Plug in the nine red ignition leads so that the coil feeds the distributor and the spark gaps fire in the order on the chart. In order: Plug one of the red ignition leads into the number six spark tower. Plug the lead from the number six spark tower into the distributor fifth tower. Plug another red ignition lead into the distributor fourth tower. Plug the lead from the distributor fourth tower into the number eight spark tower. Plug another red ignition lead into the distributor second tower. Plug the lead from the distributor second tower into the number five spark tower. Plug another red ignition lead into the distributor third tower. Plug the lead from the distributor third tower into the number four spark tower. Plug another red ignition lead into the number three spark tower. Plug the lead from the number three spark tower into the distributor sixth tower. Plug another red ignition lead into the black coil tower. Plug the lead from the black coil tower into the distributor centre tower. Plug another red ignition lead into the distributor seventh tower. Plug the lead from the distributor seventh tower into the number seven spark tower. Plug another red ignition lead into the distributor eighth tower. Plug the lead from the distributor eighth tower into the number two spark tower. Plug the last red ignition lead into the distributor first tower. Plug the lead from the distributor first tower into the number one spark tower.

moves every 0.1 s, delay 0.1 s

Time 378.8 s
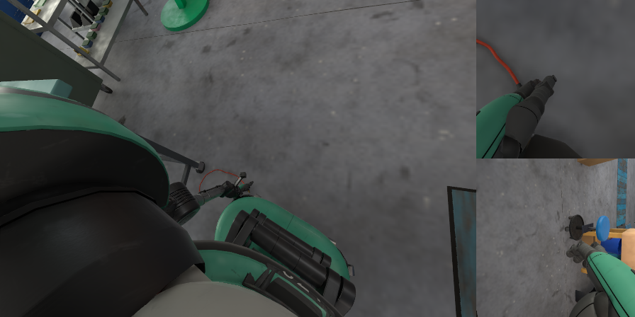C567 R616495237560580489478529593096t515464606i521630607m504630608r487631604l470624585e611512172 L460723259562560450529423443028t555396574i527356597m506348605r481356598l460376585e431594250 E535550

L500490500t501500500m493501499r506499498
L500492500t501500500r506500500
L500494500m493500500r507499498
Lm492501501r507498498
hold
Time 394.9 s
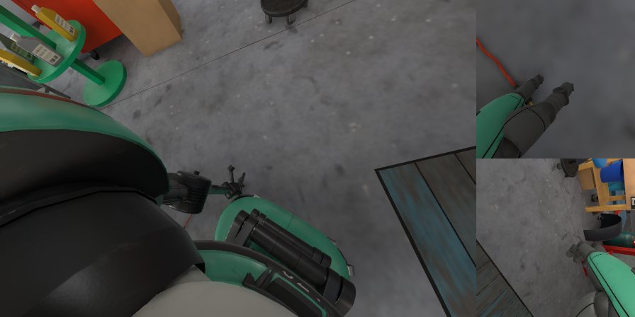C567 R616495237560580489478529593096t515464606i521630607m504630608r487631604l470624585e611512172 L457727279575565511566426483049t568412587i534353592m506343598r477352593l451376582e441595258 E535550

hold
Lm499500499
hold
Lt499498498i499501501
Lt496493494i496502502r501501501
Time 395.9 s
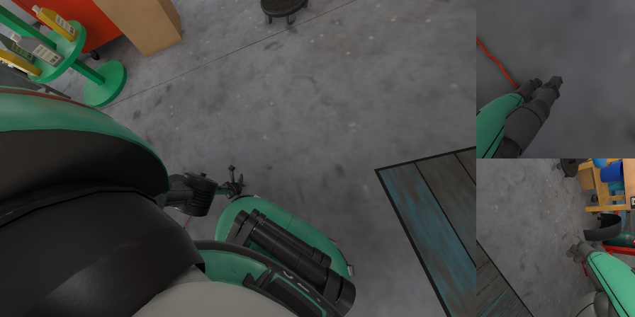C567 R616495237560580489478529593096t515464606i521630607m504630608r487631604l470624585e611512172 L456728279574567511568428483033t560399576i527356596m506346601r480354596l456376583e443595257 E535550

Lm497504504r503500499
Lm497500498
Lm496500498r504501501l500501501
Lt500500499m496499497r504501502
Lm496500497r504502502
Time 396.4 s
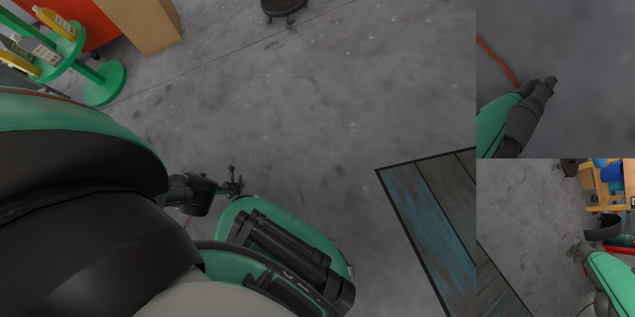C567 R616495237560580489478529593096t515464606i521630607m504630608r487631604l470624585e611512172 L456728279573567511568429483029t556396575i527357597m506347603r481354596l460377585e443595257 E535550

Lm495500498r504502502
Lm495503501
Lm494502499r504502502
L501497498m494503501r505502502e484499503
L502496498m494502501r505502502e472497504
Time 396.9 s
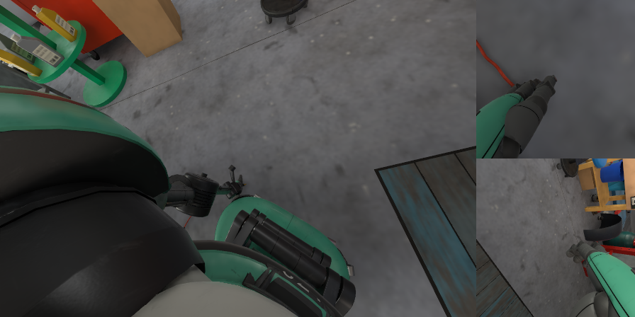C567 R616495237560580489478529593096t515464606i521630607m504630608r487631604l470624585e610512172 L456728279573568511569429483030t556396574i527357597m506346599r482356598l460377585e444595257 E535550

L503495497m493502502r504501502e466496501
L503492500m492502503e466495497
L503490499499500497500m493501503e468494489
L502488500r504497497
L500486501m493502503
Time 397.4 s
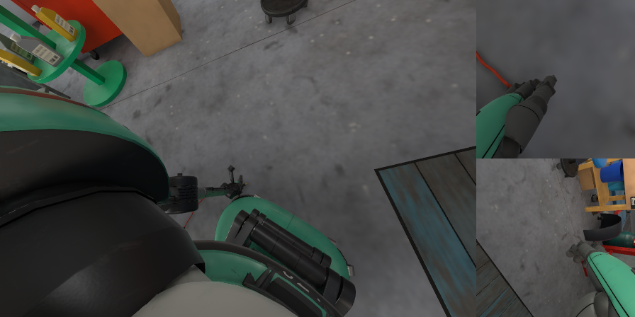C567 R616495237560580489478529593096t515464606i521630607m504630608r487631604l470624585e611512171 L457726278575565511566427483030t556396574i527357597m505347599r482359601l460377585e431594256 E535550

L500482501r505496496e479493464
L497478501501500500500m493503504r505496496
L493475503r506496496
L490473505m493505506r506497496
L489473505m493503504r506496495
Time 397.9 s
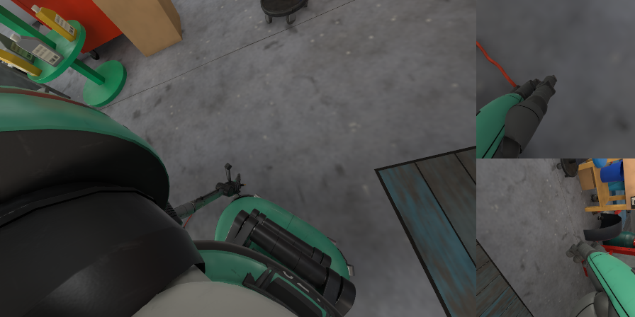C567 R616495237560580489478529593096t515464606i521630607m504630608r487631604l470624585e611512172 L456715279575565510566427483030t556396574i527357597m505347601r481356599l460377585e420589238 E535550

L488472505r507498497
L487473505m493501501r507497495
L487476504r507497496
L489481504m492501501r507496495
L492486503m492501500r508496494
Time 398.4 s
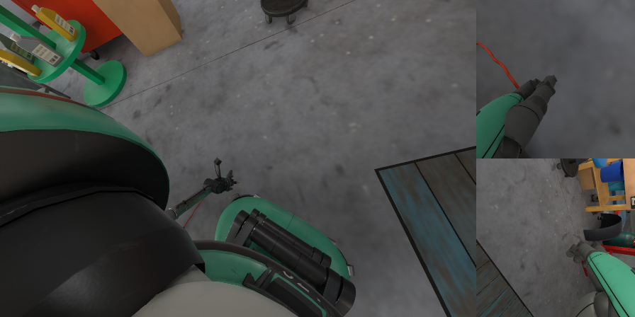C567 R616495237560580489478529593096t515464606i521630607m504630608r487631604l470624585e611512172 L448701282575565511566427483029t556396574i527357597m505348603r481356599l460377585e408581230 E535550

L494491502m492501500
L496495501m492502502
Lm492501501r508497494
Lr509496494
Lm492500500r509496493
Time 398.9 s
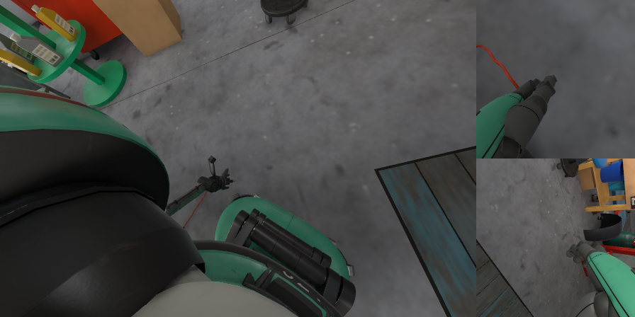C567 R616495237560580489478529593096t515464606i521630607m504630608r487631604l470624585e611512172 L445697283576564511565426483030t556396574i527357597m505346602r481356598l460377585e404578229 E535550

Lr509496493
Lm491500500r509496492
Lm499500499r501500500
Lt501500501i499507506m499500500r501500500
Lt503502502i498528515m499518514r502508508l500503502
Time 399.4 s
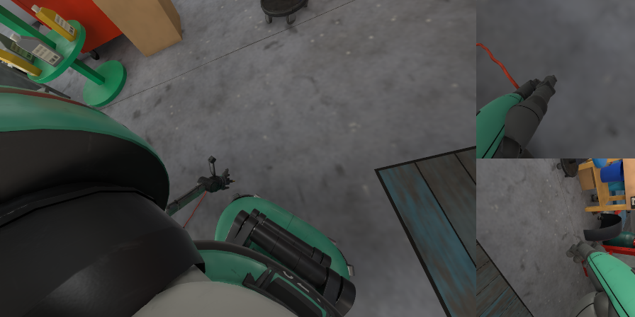C567 R616495237560580489478529593096t515464606i521630607m504630608r487631604l470624585e611512172 L445697283576564511565426483030t556396574i527357597m505345601r481355598l460377585e404578229 E535550

Lt506505503i497549513m500545517r503530516l503516511
Lt504504503i497550502m501558511r504552511l506537513
Lt504505504m501547497r503555497l506542504
Lt504504503i499513496m500524494l505533497
Li500506497l502519493
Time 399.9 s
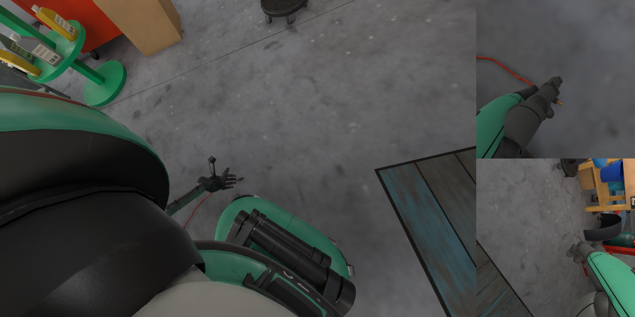C567 R616495237560580489478529593096t515464606i521630607m504630608r487631604l470624585e611512172 L445697283576564511565426483000t561401578i523414608m505405617r486408613l466413598e404578229 E535550

Lm500505497r500503498
hold
hold
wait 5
Lt500501500i500495503m500498501
Lt502503502i503474508m500483507r500493504l500498501
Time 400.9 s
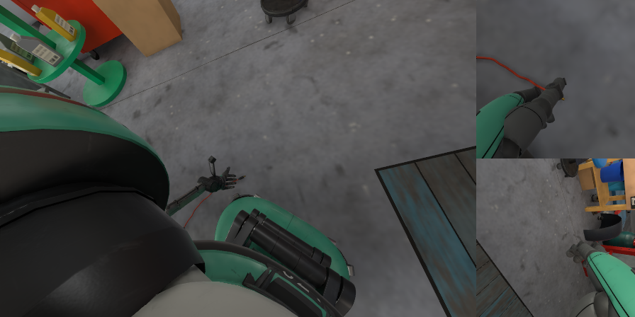C567 R616495237560580489478529593096t515464606i521630607m504630608r487631604l470624585e611512172 L445697283576564511565426483000t564404580i523420605m505416611r486421606l468432591e404578229 E535550

Lt504505504i507451502m500455506r497470509l497485507
Lt505506504i509449491m500438490r493447500l490465506
Li508462480m501448479r492444485l486455495
Lt502503502m501472481r494464481l487462485
Lt500502502i502492491l492479484
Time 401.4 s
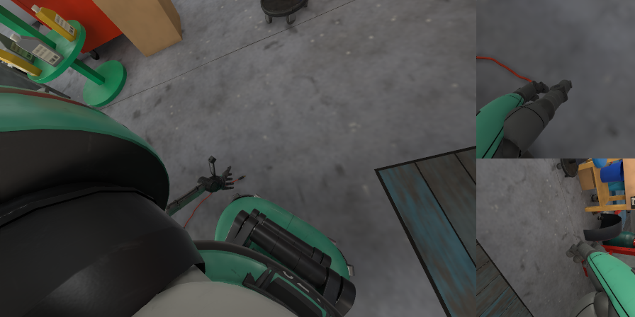C567 R616495237560580489478529593096t515464606i521630607m504630608r487631604l470624585e611512172 L445697283576564511565426483037t569410584i532362602m505353608r480369609l459397598e404578229 E535550

Lm500497497r499494493
hold
hold
B505502500
Lt500500501 B513505500
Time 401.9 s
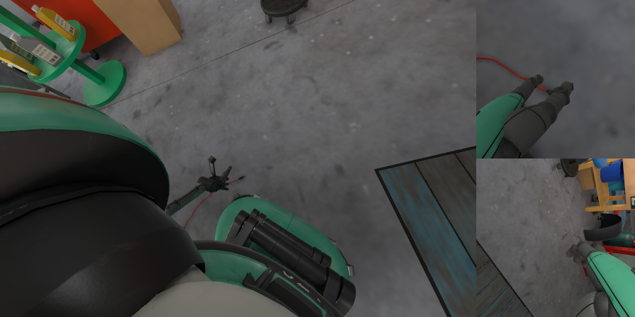C567 R616495237560580489478529593096t515464606i521630607m504630608r487631604l470624585e611512172 L445697283576564511565426483048t569412586i534354593m506343598r477352593l451376582e404578229 E535550

B522509500
B526511500
B524510499
B516506500
hold
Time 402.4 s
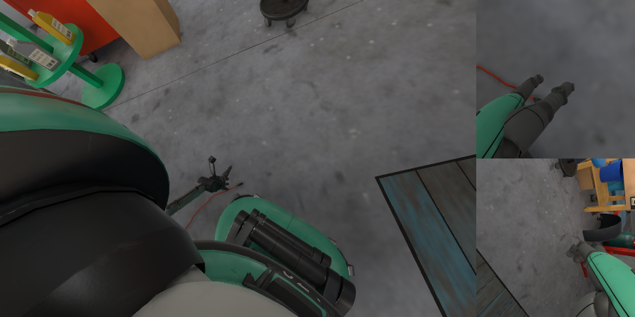C567 R616495237560580489478529593096t515464606i521630607m504630608r487631604l470624585e611512171 L445697282576564511565426483048t569412587i534354593m506343598r477352593l451376582e404578228 E535550

hold
hold
hold
hold
hold
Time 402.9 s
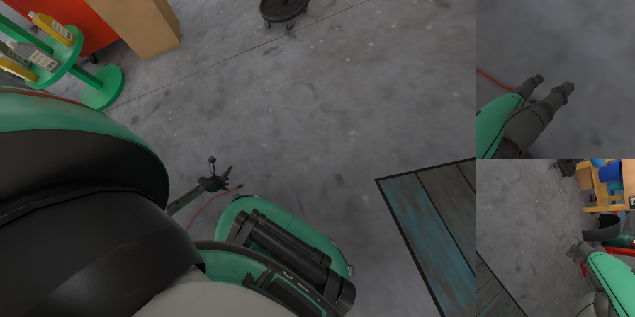C567 R616495237560580489478529593096t515464606i521630607m504630608r487631604l470624585e611512171 L445697283576564511565426483048t569412587i534354593m506343598r477352593l451376582e404578229 E535550

hold
hold
hold
L503505501500497500500
L506511502500494500500
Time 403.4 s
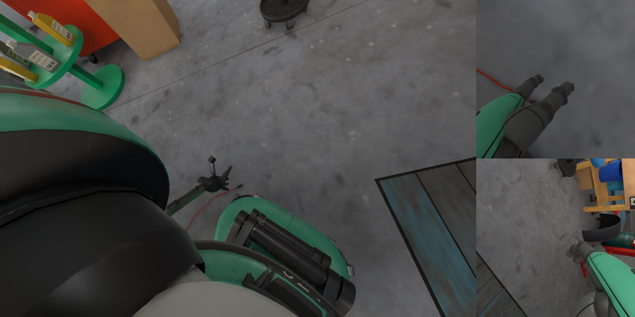C567 R616495237560580489478529593096t515464606i521630607m504630608r487631604l470624585e611512172 L445697283576564511565426483048t569412587i534354593m506343598r477352593l451376582e404578229 E535550

L510518502500490500500
L512523502500487500500
L513527502500486500500
L511529502500486501500
L509530501500488501500
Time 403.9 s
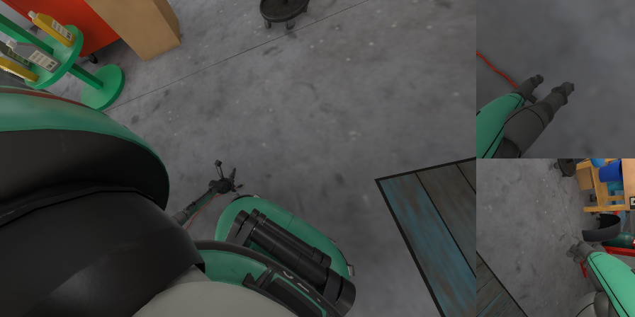C567 R616495237560580489478529593096t515464606i521630607m504630608r487631604l470624585e611512172 L451709285572564526567426497048t569412587i534354593m506343598r477352593l451376582e418586229 E535550

L507529500500490500500
L503523500500493500500
L500516500
L499508500500499501500
hold
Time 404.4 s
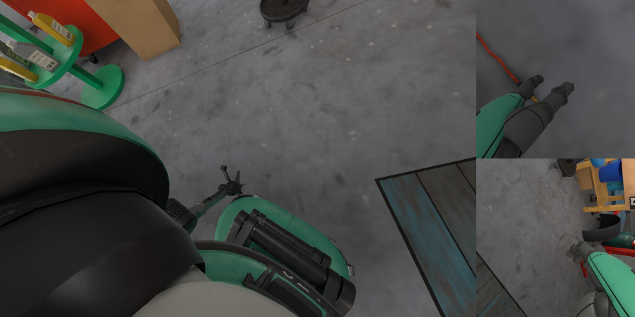C567 R616495237560580489478529593096t515464606i521630607m504630608r487631604l470624585e611512172 L453721285568564536567426505048t569412587i534354593m506343598r477352593l451376582e430593239 E535550

L500500500
hold
hold
L500503500
L500507501
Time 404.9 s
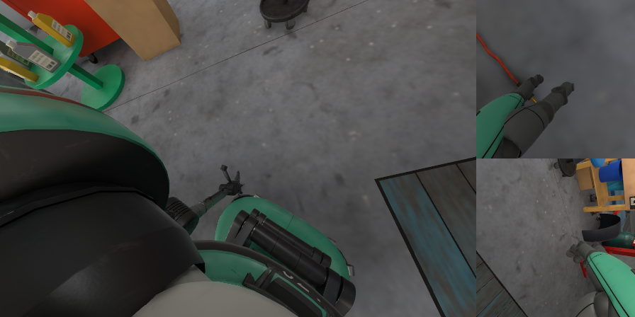C567 R616495237560580489478529593096t515464606i521630607m504630608r487631604l470624585e611512172 L453721285568564536567426505048t569412587i534354593m506343598r477352593l451376582e431593240 E535550

L499508501
L499507501
L499505500499500501500
L499504501
L500504499
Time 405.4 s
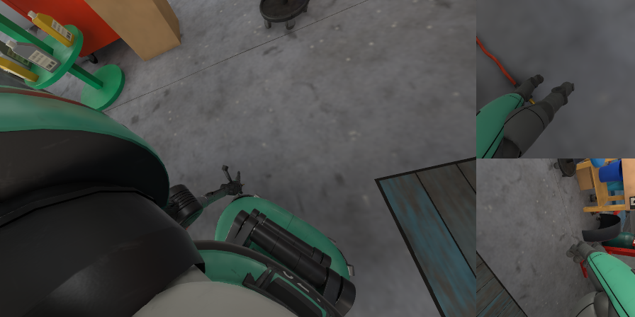C567 R616495237560580489478529593096t515464606i521630607m504630608r487631604l470624585e611512171 L453725285568565535568426506048t569412587i534354593m506343598r477352593l451376582e433594248 E535550

L499504501
L500503500
L499502501
L499502500
hold
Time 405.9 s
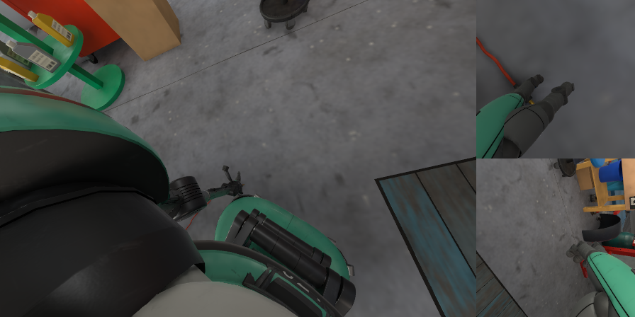C567 R616495237560580489478529593096t515464606i521630607m504630608r487631604l470624585e611512172 L453726285567565535568427506048t569412587i534354593m506343598r477352593l451376582e435595254 E535550

L500501500
hold
hold
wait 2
Lt499498498i499500501
Lt495494495i497501502m499501501r501500501
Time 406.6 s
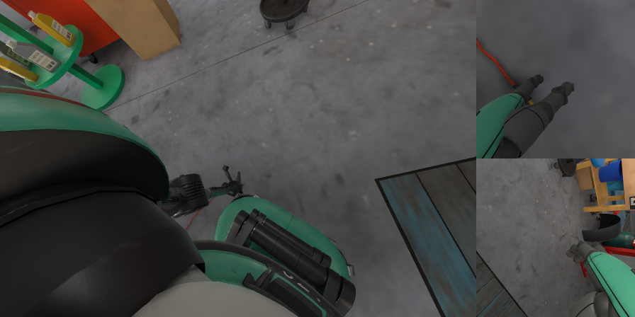C567 R616495237560580489478529593096t515464606i521630607m504630608r487631604l470624585e611512172 L453727285567565535568427506048t569412587i534354593m506343598r477352593l451376582e437595256 E535550

Lt493489491i494502503m499502503r502501502l503500501
Lt495490490i494502503m499503504r504503504l506500502
Lt491491493i496502502m499501502r504503503l508501503
Lt492494497i498501501r503501502l506500501
Lm498501501r503501501l504501501
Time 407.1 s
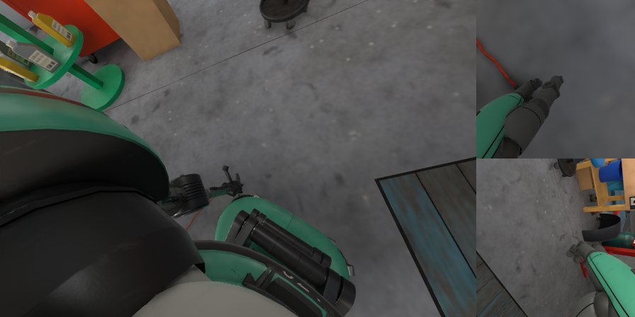C567 R616495237560580489478529593096t515464606i521630607m504630608r487631604l470624585e611512172 L453727285567565535568427506035t562400576i527356596m506344600r480354596l457376584e438595256 E535550

Lm498502502
Lt499499499m497502501r504501501
Lt501500499
hold
L501498499t499500500m496499497r504500500
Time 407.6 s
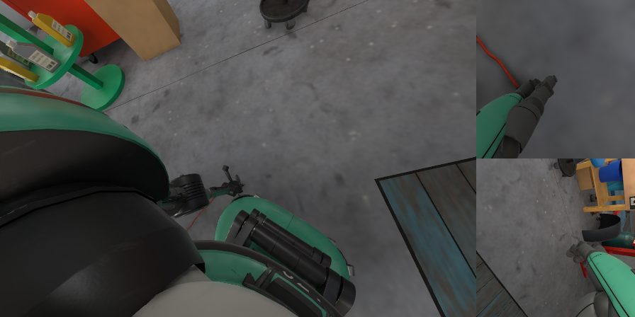C567 R616495237560580489478529593096t515464606i521630607m504630608r487631604l470624585e611512172 L453727285567565535568427506029t556396575i527357597m506348604r481356598l461378585e438595256 E535550

L502497499t499500500m496499497
L503496498500500499500m495498496r504499499
L502494500m495498496r505499499
L502492500m495497494
L500490501m495496493r505499499
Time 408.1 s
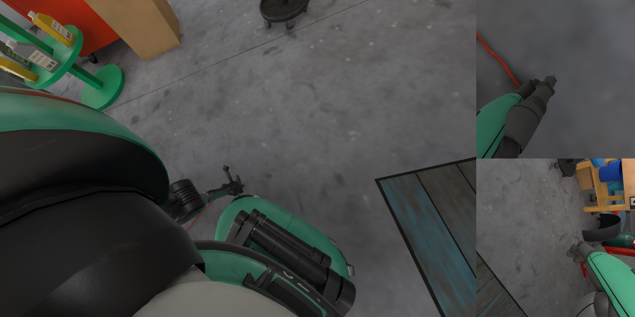C567 R616495237560580489478529593096t515464606i521630607m504630608r487631604l470624585e611512172 L454725285568565535567426506029t555396574i527357597m506349605r481356598l461378585e434595251 E535550

L498489501m495495492
L497489501501500500500m494495491
L499491500m494495490r506500500e501497481
L500493500e502498485
L500496499m493495490e501499492
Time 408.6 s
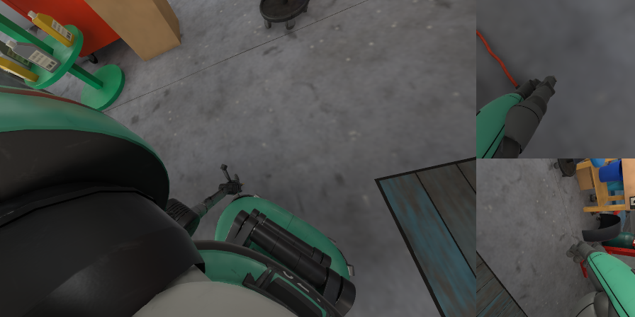C567 R616495237560580489478529593096t515464606i521630607m504630608r487631604l470624585e611512172 L453720286568565535568426505031t555396574i527357597m506344600r481354596l461378585e432593238 E535550

L500498500m493500497e500499498
Lm493500499r506500501e500499500
Lm494502502
Lm494502503
Lm494503504r505498498
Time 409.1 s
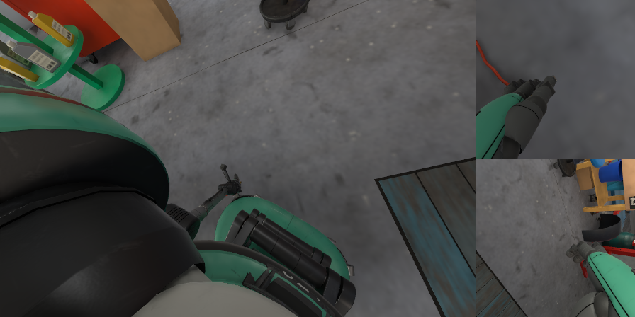C567 R616495237560580489478529593096t515464606i521630607m504630608r487631604l470624585e611512172 L453719285568564535567426505032t555396574i527357597m504341592r482356598l461378585e432593236 E535550

Lm494503505r505499498
Lt502501500m500505509r500499499
Lt520516506i499503503m500507510r500500499
Lt530546522i497507506m500511510r501500499l501499500
Lt516579536i495510508m499519509r504510506l504499500
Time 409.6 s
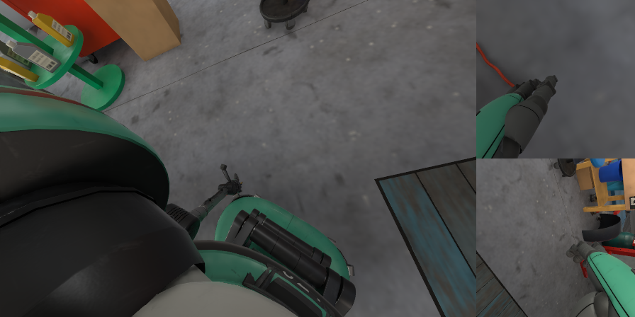C567 R616495237560580489478529593096t515464606i521630607m504630608r487631604l470624585e611512172 L453719285568564535567426505033t560399576i527357597m505345599r481357601l461378585e432593236 E535550

Lt475600535i496510507m498518506r504508504l507499499
Lt434597514m498516503r504508502l507499499
Lt441563498m497509501r504502498
Lt463533488i499501501m496506501r506500497l502499499
Lt489512492m496504500r507501498
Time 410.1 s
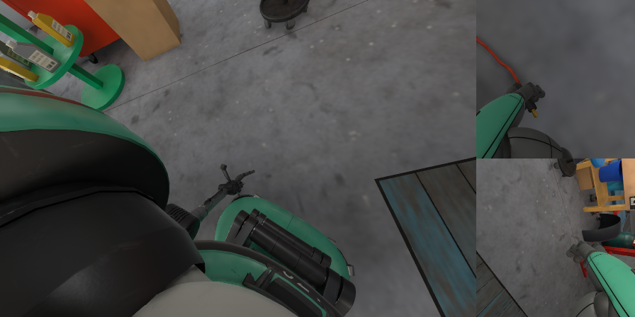C567 R616495237560580489478529593096t515464606i521630607m504630608r487631604l470624585e611512172 L453719285568564535567426505096t528525615i522369607m507368608r482369605l468375584e432593236 E535550

Lt499505495m495504500r506501499
Lt497501498m495503501r506500499
Lt497500499m494502501r507499500
hold
Lm493502501r508499500
